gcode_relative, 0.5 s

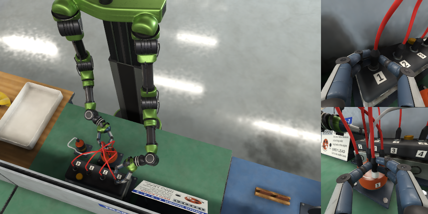R 465 56 128, 87 47 -12, 48 -88 3, 8, tips 0 -14 145, 12 11 146, -12 12 146. L 661 225 179, 83 -45 -33, -48 -88 -1, 14, tips 0 16 144, 12 -16 147, -12 -15 146. Base. Camera 1087 631 1852, -50 -16 -85, -31 95 0

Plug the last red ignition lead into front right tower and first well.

T1 G91 G1 X-0.6 Y-0.1 Z-4.0 A0.0 B0.0 C0.0 S0.0
T1 M100 (thumb) 0.0 2.9 -3.1
T1 M100 (index) 0.0 2.6 3.5
T1 M100 (middle) 0.0 0.7 1.1
T2 G91 G1 X-0.1 Y-0.1 Z-9.1 A0.0 B0.0 C0.0 S0.0
T2 M100 (thumb) 0.0 -2.4 -2.7
T2 M100 (index) 0.0 0.1 -0.6
